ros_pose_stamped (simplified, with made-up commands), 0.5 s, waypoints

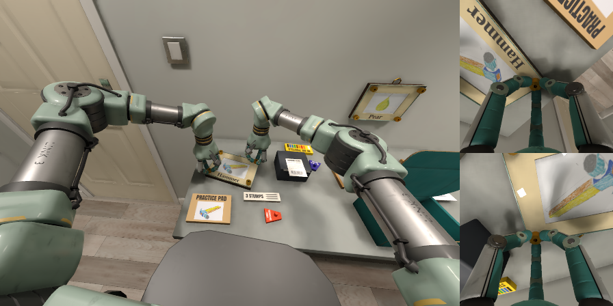R 606 -14 38, -1 0 -100, 80 60 0, 15, tips 0 -17 146, 13 7 147, -13 7 146. L 515 179 40, 0 0 -100, -95 30 0, 15, tips 0 14 146, 15 -8 147, -12 -7 147. Base. Camera 110 16 521, 73 13 -67, 17 -98 0
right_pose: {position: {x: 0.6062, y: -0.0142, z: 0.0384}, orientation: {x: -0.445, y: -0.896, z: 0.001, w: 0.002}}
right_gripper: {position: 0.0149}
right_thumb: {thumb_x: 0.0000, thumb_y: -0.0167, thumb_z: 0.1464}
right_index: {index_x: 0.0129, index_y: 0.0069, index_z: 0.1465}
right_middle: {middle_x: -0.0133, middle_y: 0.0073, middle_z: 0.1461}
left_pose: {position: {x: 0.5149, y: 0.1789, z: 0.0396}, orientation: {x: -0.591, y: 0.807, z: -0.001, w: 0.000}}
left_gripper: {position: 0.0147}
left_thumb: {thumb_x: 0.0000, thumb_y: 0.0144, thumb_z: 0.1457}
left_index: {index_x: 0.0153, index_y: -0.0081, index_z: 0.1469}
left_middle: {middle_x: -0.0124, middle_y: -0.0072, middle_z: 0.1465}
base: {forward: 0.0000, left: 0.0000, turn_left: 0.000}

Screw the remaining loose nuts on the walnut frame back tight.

right_pose: {position: {x: 0.6061, y: -0.0139, z: 0.0388}, orientation: {x: -0.295, y: -0.956, z: 0.001, w: -0.001}}
right_gripper: {position: 0.0236}
right_thumb: {thumb_x: 0.0000, thumb_y: -0.0205, thumb_z: 0.1465}
right_index: {index_x: 0.0156, index_y: 0.0087, index_z: 0.1465}
right_middle: {middle_x: -0.0171, middle_y: 0.0090, middle_z: 0.1463}
left_pose: {position: {x: 0.5149, y: 0.1783, z: 0.0403}, orientation: {x: -0.713, y: 0.701, z: -0.001, w: -0.001}}
left_gripper: {position: 0.0242}
left_thumb: {thumb_x: 0.0000, thumb_y: 0.0189, thumb_z: 0.1456}
left_index: {index_x: 0.0181, index_y: -0.0098, index_z: 0.1471}
left_middle: {middle_x: -0.0163, middle_y: -0.0096, middle_z: 0.1467}
base: {forward: 0.0000, left: 0.0002, turn_left: 0.000}
